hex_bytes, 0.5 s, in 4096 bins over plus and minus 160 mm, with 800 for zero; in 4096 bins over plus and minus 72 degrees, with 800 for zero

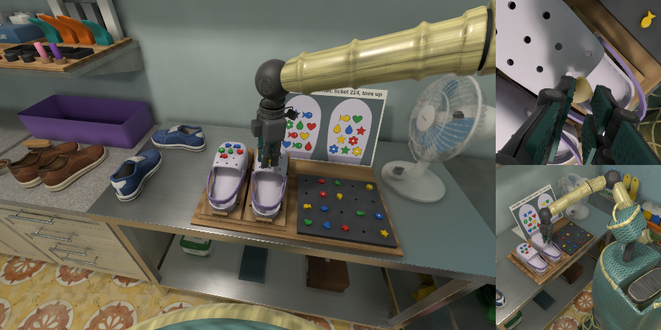R 59 422 494, 0 100 -1, 26 -1 -96, 18. Base. Camera 615, 0 67 74, 100 0 0

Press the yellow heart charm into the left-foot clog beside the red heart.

3BE41280D803800A26E2C800800800
